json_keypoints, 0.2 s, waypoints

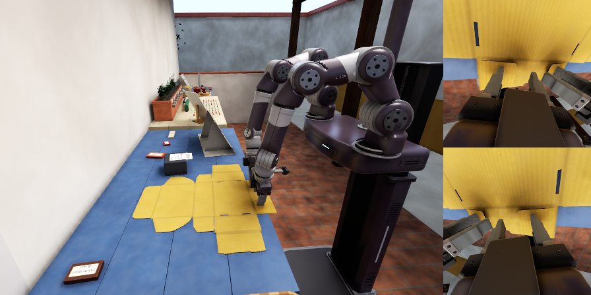R 382 -52 812, 0 35 -94, 1 -94 -35, 55. L 384 51 812, -1 -35 -94, 1 -94 35, 55. Base. Camera 582 789 1344, -6 -92 -39, -100 7 -1
{"right": {"points": [382.1, -94.6, 924.7, 382.2, -17.1, 825.6, 382.7, -87.6, 799.1]}, "left": {"points": [384.5, 93.5, 924.7, 383.9, 15.8, 825.8, 383.4, 86.3, 799.1]}, "base": [0.0, 0.0, 0.000]}

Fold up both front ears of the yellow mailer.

{"right": {"points": [382.3, -103.1, 939.0, 382.3, -30.0, 836.5, 382.8, -102.3, 813.1]}, "left": {"points": [383.9, 102.1, 939.1, 384.0, 29.1, 836.5, 383.6, 101.5, 813.2]}}
